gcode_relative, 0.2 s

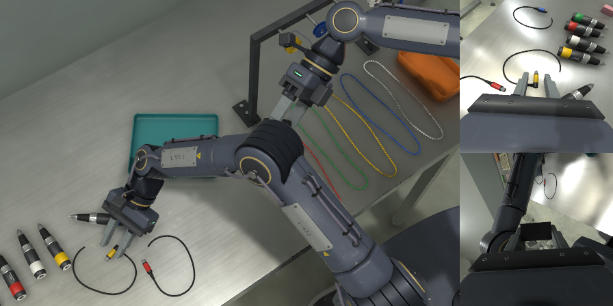R 397 240 1162, -32 76 -57, 9 -58 -81, 55. L 441 609 880, -31 69 -65, 91 42 0, 32. Camera -26 545 2075, 41 -20 -89, -46 -89 -1

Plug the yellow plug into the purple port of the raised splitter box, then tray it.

T1 G91 G1 X0.4 Y-0.1 Z0.4 A-0.3 B-0.2 C0.1 S44.6
T2 G91 G1 X-0.8 Y2.6 Z-7.4
